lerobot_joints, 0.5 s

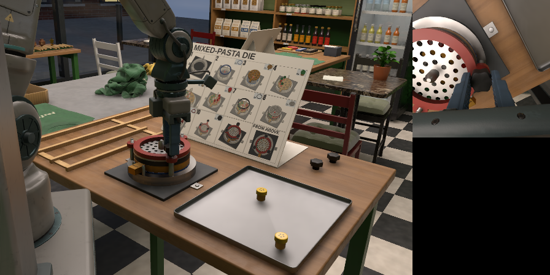R joints 30 17 -31 130 14 36 12, 260 -309 101, 0 -1 -100, -99 -13 0, 28. Torso joints 541. Base. Camera -528 -142 437, 89 -28 -36, -29 -96 3
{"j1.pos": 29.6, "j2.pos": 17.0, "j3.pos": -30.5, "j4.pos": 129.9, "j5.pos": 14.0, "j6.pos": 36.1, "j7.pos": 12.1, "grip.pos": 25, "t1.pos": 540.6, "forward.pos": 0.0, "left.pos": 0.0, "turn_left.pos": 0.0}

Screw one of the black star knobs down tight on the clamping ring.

{"j1.pos": 16.2, "j2.pos": 20.1, "j3.pos": -46.3, "j4.pos": 130.0, "j5.pos": 23.6, "j6.pos": 37.7, "j7.pos": 71.2, "grip.pos": 0, "t1.pos": 540.8, "forward.pos": -0.1, "left.pos": 0.0, "turn_left.pos": 0.0}
